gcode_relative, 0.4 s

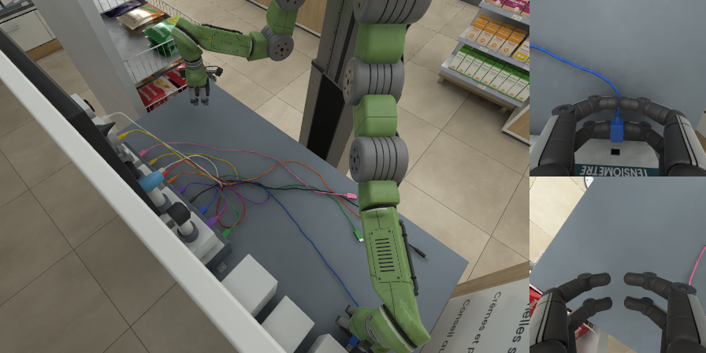R 350 -241 72, 0 0 -100, 50 86 0, 15, tips 19 -16 130, 18 16 130, -18 16 131, -18 -16 131. L 354 645 16, 0 -1 -100, -31 95 -1, 0, tips 18 8 130, 18 -5 130, -18 -14 130, -18 14 129. Base. Camera 574 551 821, -28 -44 -85, -85 53 1

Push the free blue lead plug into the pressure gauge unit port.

T1 G91 G1 X0.0 Y0.0 Z0.0 A0.0 B0.0 C0.0 S15.3
T2 G91 G1 X3.1 Y1.0 Z-3.6 A-0.3 B0.1 C-1.6 S0.0
